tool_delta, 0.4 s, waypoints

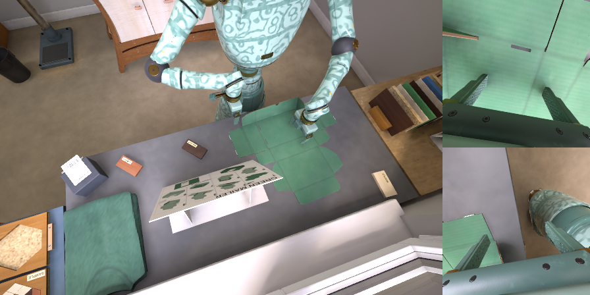R 51 815 505, 0 100 -1, -34 1 94, 104. L 369 857 424, 0 100 0, 35 0 -94, 103. Base. Camera 872, 0 93 37, 100 0 0

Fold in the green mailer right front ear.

R464546520499500500500 L500499508500500499501 B500500500
